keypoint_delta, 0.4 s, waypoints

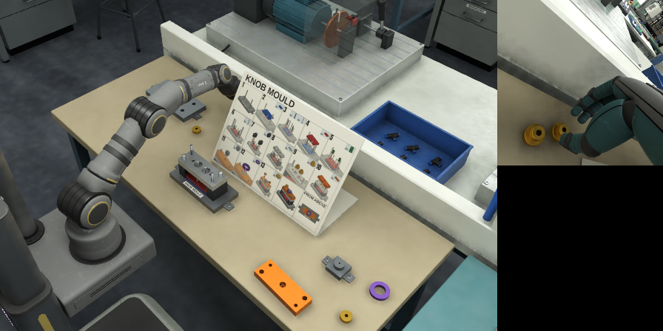R 4 1110 1337, 0 100 0, 91 0 41, 24, tips 12 21 104, 18 58 105, 4 57 105. Base. Camera 1151, 0 71 70, 100 0 0

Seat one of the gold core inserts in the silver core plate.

R499520499495501499504501502t500500500i500500500m500500500 B500500500
